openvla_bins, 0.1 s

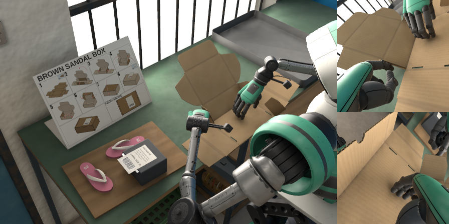R 335 -4 1498, 2 62 78, -75 52 -40, 70, tips 15 4 125, 21 89 126, 4 90 125, -12 90 122, -27 92 108. L 128 70 1379, 1 58 82, -16 81 -57, 0, tips 32 -78 95, 29 -111 121, 5 -40 64, -10 -38 59, -22 -37 54. Base. Camera 1867, 1 -73 -69

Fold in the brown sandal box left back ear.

128 128 128 128 128 128 199 128 128 128 128 128 128 128 128 128 128 128 128 128 128 128 135 126 129 124 126 127 0 128 128 128 128 128 128 128 128 128 128 128 128 128 128 128 128 128 128
